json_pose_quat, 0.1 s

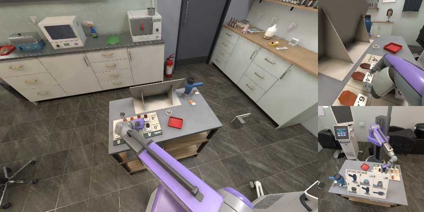R 452 516 36, 49 34 -80, 57 -82 -1, 7, tips 16 28 121, 15 68 123, 7 33 70, -8 29 64, -17 31 56. Base. Head 20 50. Camera 27 199 818, 60 22 -77, 34 -94 0
{"arm": {"position": [0.452, 0.516, 0.036], "rotation": [0.096, -0.907, -0.281, -0.300], "gripper": 0.007, "thumb": [0.016, 0.028, 0.121], "index": [0.015, 0.068, 0.123], "middle": [0.007, 0.033, 0.070], "ring": [-0.008, 0.029, 0.064], "little": [-0.017, 0.031, 0.056]}, "base": [0.000, 0.000, 0.000], "head": [0.348, 0.872]}

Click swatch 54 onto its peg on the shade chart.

{"arm": {"position": [0.452, 0.516, 0.034], "rotation": [0.089, -0.904, -0.288, -0.304], "gripper": 0.000, "thumb": [0.020, 0.066, 0.101], "index": [0.023, 0.027, 0.105], "middle": [0.007, 0.032, 0.071], "ring": [-0.008, 0.029, 0.063], "little": [-0.017, 0.031, 0.057]}}
